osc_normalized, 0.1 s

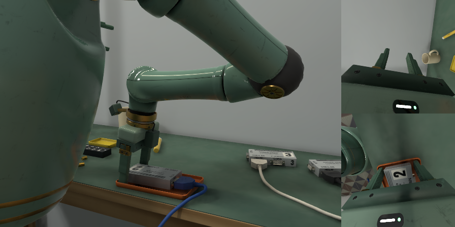R 339 -116 18, 2 16 -99, 100 -9 0, 80. L 488 34 334, 88 -44 -18, -8 23 -97, 47. Camera -357 -458 311, 92 33 -19, 34 -94 0

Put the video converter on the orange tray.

[0.000, 0.000, 0.000, 0.000, 0.000, 0.000, -0.54, 0.000, 0.000, 0.000, 0.000, 0.000, 0.000, 0.14]
